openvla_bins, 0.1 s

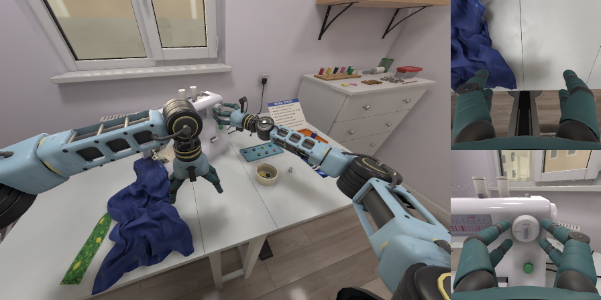R -20 -170 657, -74 -42 52, 67 -47 57, 47, tips 18 -32 131, 19 32 131, -19 31 131, -19 -31 131. L -84 112 430, 0 78 63, 97 -16 20, 112, tips 19 66 131, 19 -66 131, -19 -66 131, -19 66 131. Base. Head -15 39. Camera 1253, 0 -77 -63

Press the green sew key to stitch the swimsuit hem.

134 132 124 128 128 128 103 128 128 128 128 128 128 128 128 128 128 128 128 128 128 128 128 128 128 255 128 128 128 128 128 128 128 128 128 128 128 128 128 128 128 128 128
